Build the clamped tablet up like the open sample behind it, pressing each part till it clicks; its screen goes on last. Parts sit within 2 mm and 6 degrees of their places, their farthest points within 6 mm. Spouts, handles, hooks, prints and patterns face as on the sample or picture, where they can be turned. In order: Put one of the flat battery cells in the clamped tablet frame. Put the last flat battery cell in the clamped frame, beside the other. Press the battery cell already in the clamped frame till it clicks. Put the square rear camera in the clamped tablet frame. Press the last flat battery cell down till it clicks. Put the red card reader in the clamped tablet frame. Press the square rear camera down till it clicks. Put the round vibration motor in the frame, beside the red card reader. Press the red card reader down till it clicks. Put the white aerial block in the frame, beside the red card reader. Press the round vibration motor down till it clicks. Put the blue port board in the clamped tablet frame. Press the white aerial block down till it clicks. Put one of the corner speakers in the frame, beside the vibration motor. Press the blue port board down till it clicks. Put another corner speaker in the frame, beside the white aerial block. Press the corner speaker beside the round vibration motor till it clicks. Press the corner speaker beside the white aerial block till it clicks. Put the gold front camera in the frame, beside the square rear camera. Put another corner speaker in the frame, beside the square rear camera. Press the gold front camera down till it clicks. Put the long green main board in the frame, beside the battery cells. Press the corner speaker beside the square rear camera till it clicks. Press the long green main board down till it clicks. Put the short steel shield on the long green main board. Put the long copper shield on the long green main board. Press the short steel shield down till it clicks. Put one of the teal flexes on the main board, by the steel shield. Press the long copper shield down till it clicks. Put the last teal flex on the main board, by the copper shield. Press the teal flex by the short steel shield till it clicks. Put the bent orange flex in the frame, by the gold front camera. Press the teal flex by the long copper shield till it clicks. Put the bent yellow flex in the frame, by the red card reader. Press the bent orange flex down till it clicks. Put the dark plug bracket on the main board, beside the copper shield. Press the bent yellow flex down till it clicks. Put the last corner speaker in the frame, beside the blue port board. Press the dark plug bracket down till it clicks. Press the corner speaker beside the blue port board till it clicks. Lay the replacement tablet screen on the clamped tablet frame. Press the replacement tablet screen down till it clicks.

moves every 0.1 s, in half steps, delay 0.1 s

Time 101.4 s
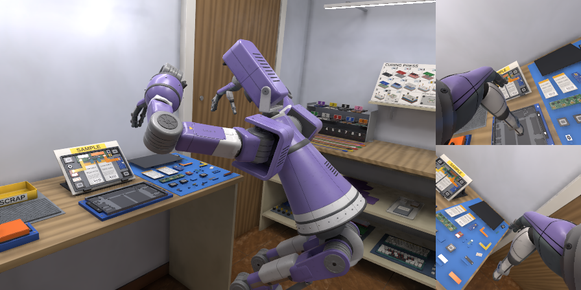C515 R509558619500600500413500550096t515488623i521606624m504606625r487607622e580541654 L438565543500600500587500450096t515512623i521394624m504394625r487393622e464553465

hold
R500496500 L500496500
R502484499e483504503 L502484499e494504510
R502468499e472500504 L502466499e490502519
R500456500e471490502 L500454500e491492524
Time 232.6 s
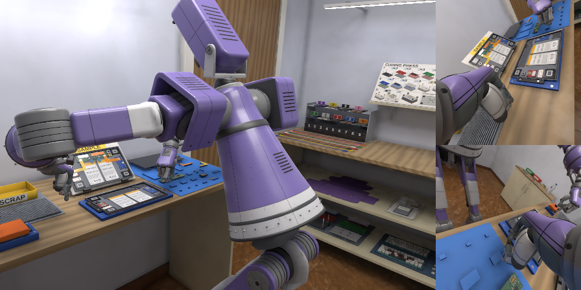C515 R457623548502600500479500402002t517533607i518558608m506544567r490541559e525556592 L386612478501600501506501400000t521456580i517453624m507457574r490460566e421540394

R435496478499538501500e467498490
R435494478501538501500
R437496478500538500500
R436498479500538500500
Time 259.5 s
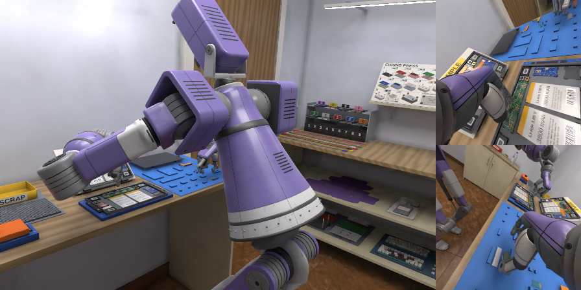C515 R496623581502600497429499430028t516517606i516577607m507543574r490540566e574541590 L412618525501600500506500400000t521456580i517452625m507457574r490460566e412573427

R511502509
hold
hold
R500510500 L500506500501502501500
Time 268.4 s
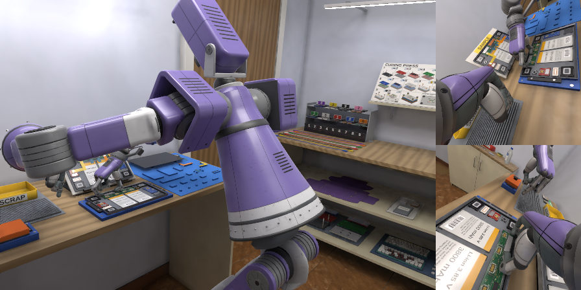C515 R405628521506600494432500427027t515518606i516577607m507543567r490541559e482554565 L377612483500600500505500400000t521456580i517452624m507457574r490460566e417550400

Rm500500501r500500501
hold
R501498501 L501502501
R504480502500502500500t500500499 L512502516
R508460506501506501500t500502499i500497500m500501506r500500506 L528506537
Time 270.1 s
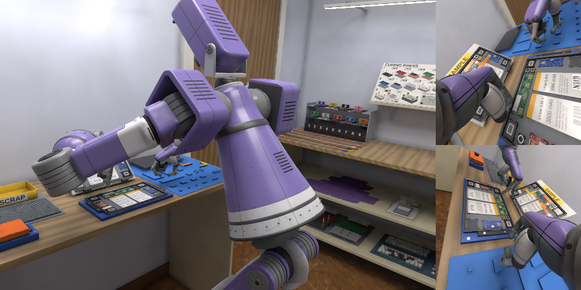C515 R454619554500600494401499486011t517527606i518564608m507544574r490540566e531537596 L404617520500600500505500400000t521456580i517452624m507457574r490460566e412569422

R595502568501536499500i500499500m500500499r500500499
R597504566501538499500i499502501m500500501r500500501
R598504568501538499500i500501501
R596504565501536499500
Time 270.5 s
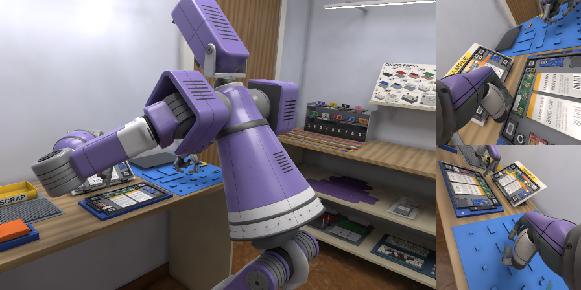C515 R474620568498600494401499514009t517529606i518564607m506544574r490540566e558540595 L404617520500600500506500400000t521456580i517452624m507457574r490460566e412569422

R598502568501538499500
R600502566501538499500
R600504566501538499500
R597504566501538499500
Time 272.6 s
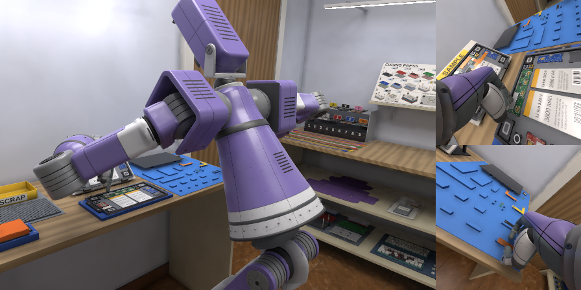C515 R518628598497600497426500567010t517529606i518564608m506544574r490540566e600540572 L404622520500600500505500400000t521456580i517452624m507457574r490460566e412571422

hold
hold
Rt500503500i500497500
Rt500505500i500495500
hold
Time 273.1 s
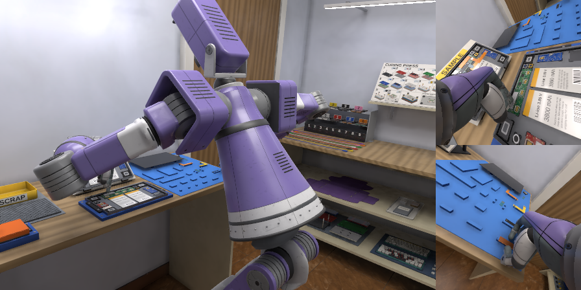C515 R518629598497600497426500567008t517530606i518563608m506544574r490540566e600540572 L404622520500600500505500400000t521456580i517452624m507457574r490460566e413571422

Rt500503500i500495500
Rt500502500i500495500
Rt500502500i501495500
Rt500499499i500499499
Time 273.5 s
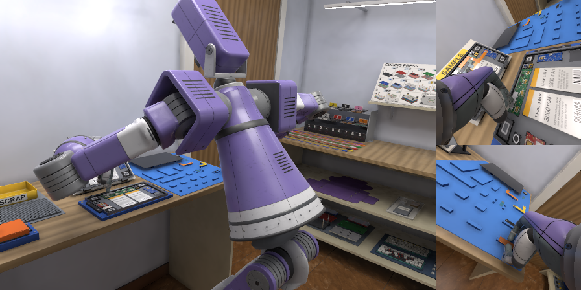C515 R518629598497600497426500567002t517534607i518558608m506544574r490540566e600540572 L404622520500600500505500400000t521456580i517452624m507457574r490460566e413571422

Rt501501499i501498498m500500498r500500498
Rm500500497r500500497
R500496500t500503499i500497499m500500497 L500504500
R500492500i500497499m500500497r500500497 L500510500
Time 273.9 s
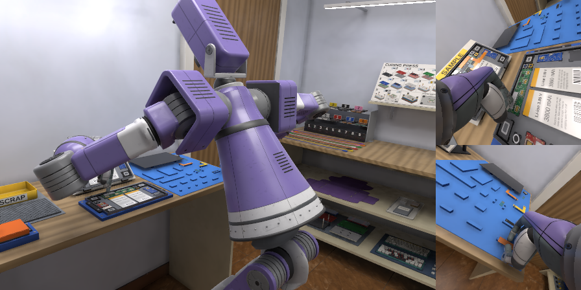C515 R518629598497600497426500567002t518533606i519557608m506544572r490540564e600540572 L404622520500600500505500400000t521456580i517452624m507457574r490460566e413571422

R500488500m500500497r500500497 L500514500
R500486500m500500497 L501518499i499497501
R500482500r500501498 L501522499
R500482500 L502526496
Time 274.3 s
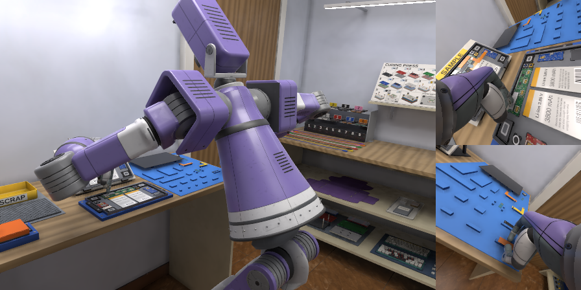C515 R518626598497600497426500567002t517533607i518557608m507544568r490540561e601540571 L404623521500600501505501400000t521456580i518455623m507457574r490460566e413572422

R499484501 L503528495i499495502
R497486500 L503530495
R497492500
L503530492
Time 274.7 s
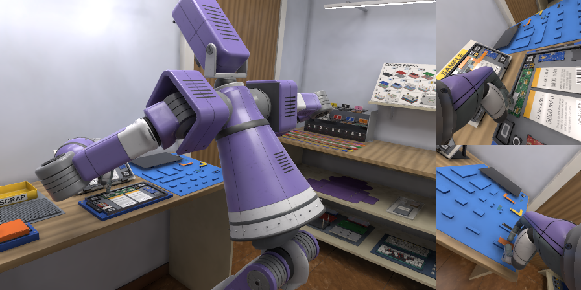C515 R518623597497600497426500567002t517533607i518557608m507544568r490541560e602539570 L404623521500600502505502400000t521456580i518458622m507457574r490460566e413572423

Li499492503
hold
Li498491503
Li498490503
hold
R496500501
Li498489504
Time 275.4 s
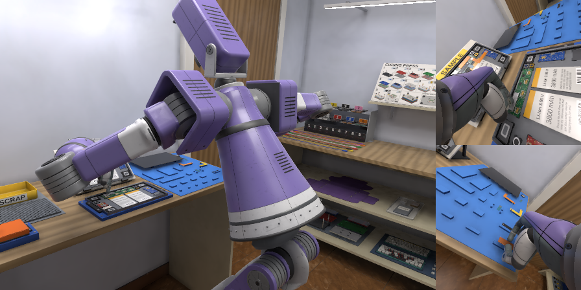C515 R518623597497600497426500567002t517533607i518557608m507544568r490541560e602539570 L404624521500600502505502400000t521456580i518457622m507457574r490460566e413572423

Li499494503
Li498491504
Li499496502
R490500495 L503516492i499495502
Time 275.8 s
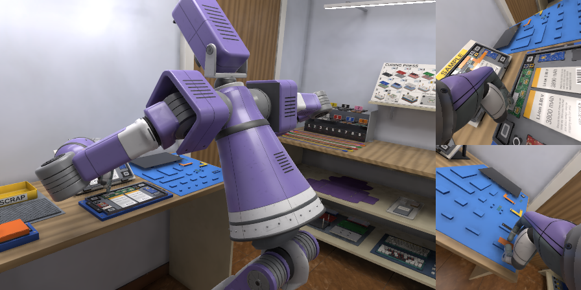C515 R517623598497600497426500567002t517533607i518557608m507544568r490541560e602539570 L404623521500600502505502400000t521456580i518457622m507457574r490460566e413572423

R474498486 L503492492i499496501
R453498472501500501500 L495470480i499497501
R434498457 L478450463i500501500
R421498447503500503500 L461454441i500499501
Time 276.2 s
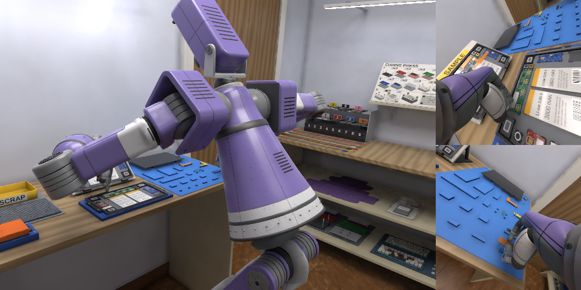C515 R511623594497600498426499567002t517533607i518557608m507544568r490541560e599540573 L403620518500600500505500400000t521456580i517453624m507457574r490460566e412571421

R410498441 L450468426
R404498438503500503500 L449482422
R400498436503500503500e370514568 L450488424i500501500
R403498437503500503500 L457490437i500501500
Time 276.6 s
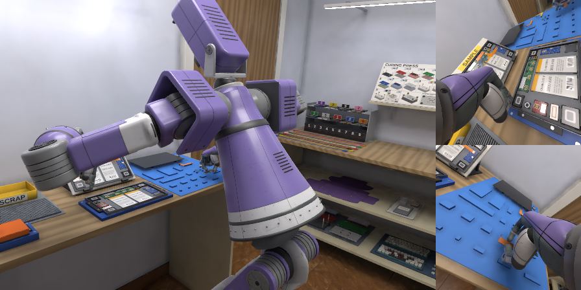C515 R492622582495600500426497567002t517533607i518557608m507544568r490541560e581543587 L393613504500600500505500400000t521456580i517452624m507457574r490460566e414561410

R404496438503500503500 L467492451i499500500
R403498437e356524525 L480494472i500499500
R401498438503500503500e355524512 L492500488
R404498438e360524497
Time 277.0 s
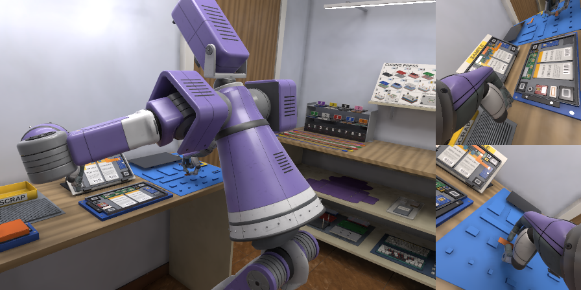C515 R472622569493600501426494567002t517533607i518557608m507544568r490541560e553547596 L388612495500600500505500400000t521456580i517454624m507457574r490460566e416554404

R406498437503500503500e369524486 Li500498501
R403498437503500503500e373524475 Li500498501
R406498440503500503500e383522465 L501500499
R404498438503500503500e386518457
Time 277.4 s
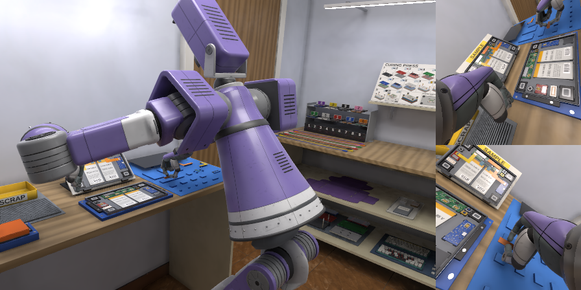C515 R452621556491600503427492568002t517533607i518557608m507544568r490541560e525552593 L387612495500600500505500400000t521456580i518453624m507457574r490460566e415554404

R406498437503500503500e394516450 L500500500
R403498437503500503500e401516444
R404498438503500503500e409516437
R407500441503500503500e419514433
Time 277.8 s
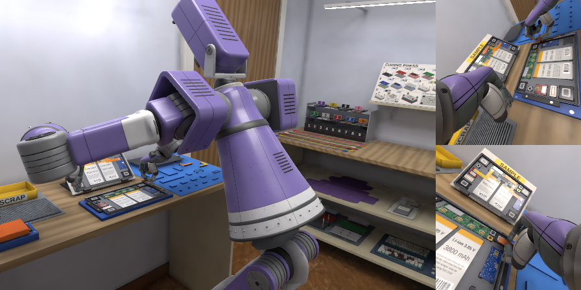C515 R433621543490599505427489567002t517533607i518557608m507544568r490541560e503555584 L387612495500600500505500400000t521456580i518452625m507457574r490460566e415554404

R414506443501500504500e430514434
R433516455501500504500e448516445
R455524471
R477522486
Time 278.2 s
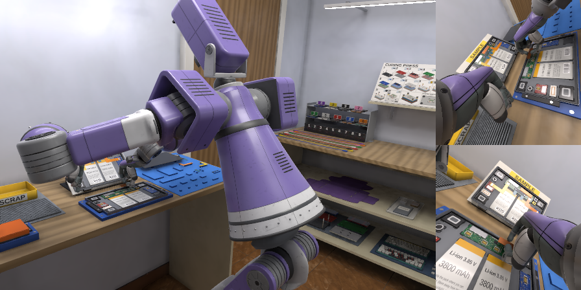C515 R417623533488599506428487568002t517533607i518557608m507544568r490541560e488558570 L388612495500600500505500400000t521456580i518452625m507457574r490460566e416554404

R490512495
hold
hold
hold
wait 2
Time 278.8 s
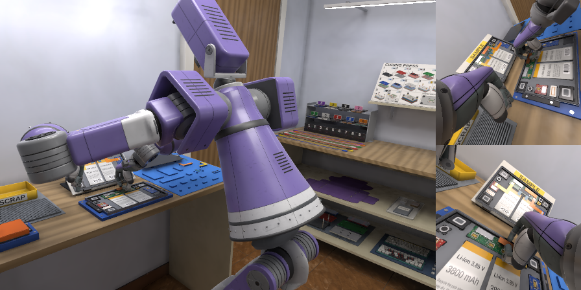C515 R414625532488599506427487568002t517533607i518557608m507544568r490541560e486560567 L388612495500600500505500400000t521456580i518452625m507457574r490460566e416554404

hold
R503500500
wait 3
R500504500
R500506500499502501500
